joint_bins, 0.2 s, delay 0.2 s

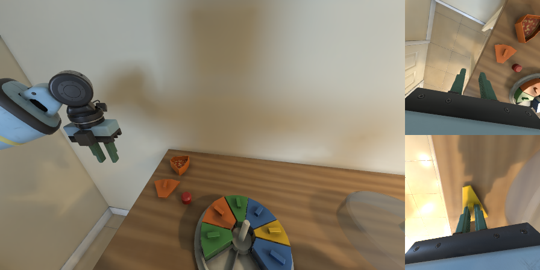R joints 109 116 -98 129 -96 81 -87, 234 -524 21, 0 0 -100, 98 18 0, 11. L joints 117 63 -74 107 99 -109 54, 449 350 199, 0 0 -100, 15 -99 0, 31. Torso joints 443. Base. Camera 181 14 478, 84 13 -53, 15 -99 0

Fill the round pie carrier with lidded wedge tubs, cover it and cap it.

129 130 143 131 137 141 130 0 128 129 128 128 128 128 128 71 128 128 128 128
